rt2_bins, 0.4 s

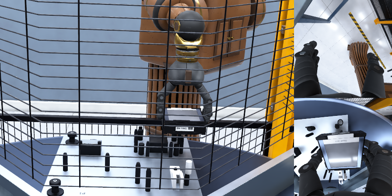R 488 -696 130, 1 0 -100, 71 70 0, 102, tips 0 -62 146, 23 58 147, 0 58 147, -23 58 147. L 434 370 170, 0 0 -100, 0 -100 0, 126, tips 0 76 145, 23 -74 147, 0 -74 147, -23 -74 147. Camera 1183 -1583 537, -65 69 -31, 72 69 4

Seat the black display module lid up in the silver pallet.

0 94 107 124 128 128 128 79 128 128 128 128 128 128 128 128 128 128 128 128 128 128 128 128 128 128 0 128 128 128 128 128 128 128 128 128 128 128 128
